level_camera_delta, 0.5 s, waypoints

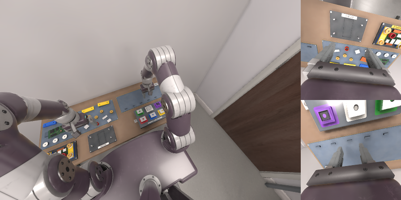R -23 672 488, 0 100 -1, -91 -1 -42, 50. L -366 580 187, 0 100 0, -90 0 -43, 94. Base. Camera 744, 0 84 55, 100 0 0

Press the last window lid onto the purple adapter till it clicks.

R568527652502502499500 L500500500500500500500 B500500500
